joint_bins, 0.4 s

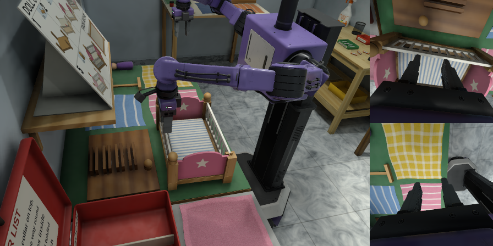R joints 116 92 89 127 -19 -143 -1, 349 -370 252, 0 0 -100, -100 -9 0, 43. L joints 118 38 60 87 84 96 7, 560 208 174, -1 0 -100, -8 -100 0, 46. Torso joints 674. Base. Camera 734 933 793, -24 -73 -63, -96 27 5

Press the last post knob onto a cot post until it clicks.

128 128 128 128 128 128 128 118 104 113 126 85 132 118 106 126 128 128 128 128
